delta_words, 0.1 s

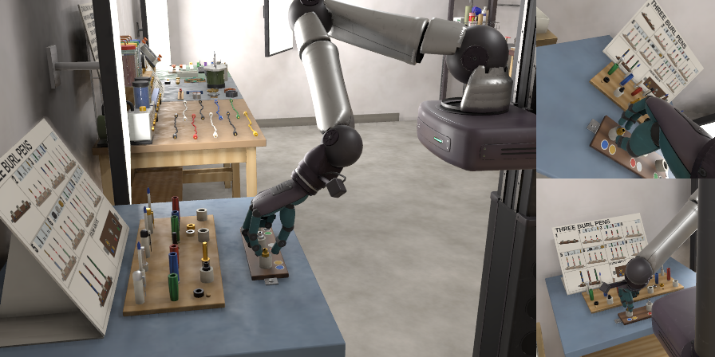R -9 463 964, -13 99 8, -98 -12 -14, 17, tips 15 31 125, 24 63 125, 6 63 126, -10 41 66, -21 39 59. Base. Camera 514, 0 32 95, 100 1 0

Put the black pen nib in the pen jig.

R up 3 tipaway 0 open 1t500500500i500500500m500500500r500500500l500500500 B500500500
